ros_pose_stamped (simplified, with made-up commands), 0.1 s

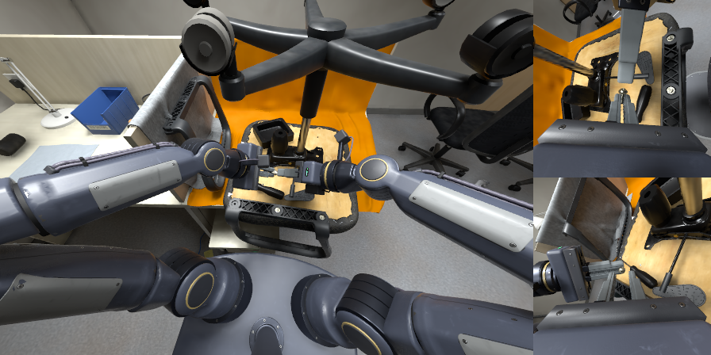R 338 3 220, 36 74 -56, 41 -67 -62, 24. L 355 49 195, 46 -52 -72, -84 0 -54, 4. Base. Head 9 54. Camera 43 11 609, 57 9 -81, 15 -99 0
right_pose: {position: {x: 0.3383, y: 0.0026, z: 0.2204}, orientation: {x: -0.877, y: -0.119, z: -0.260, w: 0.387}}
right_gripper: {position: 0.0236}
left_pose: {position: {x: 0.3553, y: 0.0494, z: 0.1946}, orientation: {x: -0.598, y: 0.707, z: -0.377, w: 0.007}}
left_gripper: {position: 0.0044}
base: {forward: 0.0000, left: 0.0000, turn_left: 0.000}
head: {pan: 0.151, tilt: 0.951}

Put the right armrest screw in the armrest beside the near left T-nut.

right_pose: {position: {x: 0.3384, y: 0.0026, z: 0.2211}, orientation: {x: -0.876, y: -0.118, z: -0.260, w: 0.388}}
left_pose: {position: {x: 0.3553, y: 0.0491, z: 0.1951}, orientation: {x: -0.598, y: 0.708, z: -0.377, w: 0.007}}
left_gripper: {position: 0.0003}
base: {forward: 0.0002, left: 0.0000, turn_left: 0.000}
head: {pan: 0.149, tilt: 0.951}
